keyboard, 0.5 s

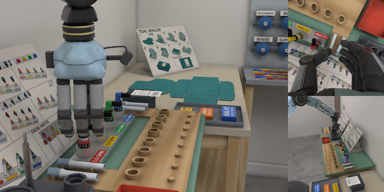R -125 246 661, -1 100 9, 9 9 -99, 23, tips 0 -24 176, 30 22 178, 0 22 178, -30 21 178. Camera 375, 0 28 96, 100 0 0

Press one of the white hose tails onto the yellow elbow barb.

> a9 f7 s12 i2 e12 x1
